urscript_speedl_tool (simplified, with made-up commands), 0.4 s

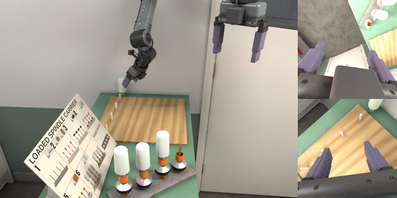R -105 528 1169, -44 81 39, 63 -3 78, 69. L 220 200 619, 0 100 0, -73 0 69, 94. Base. Camera 738, -1 47 88, 100 1 0

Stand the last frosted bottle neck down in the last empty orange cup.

right: speedl(in_tool([0.125, 0.112, 0.131, -0.39, 0.03, 0.58]), a=5)
right: rq_move(61)
left: speedl(in_tool([0.000, 0.000, 0.000, 0.00, 0.00, 0.00]), a=5)
left: rq_move(0)
set_base([0.000, 0.000, 0.000])
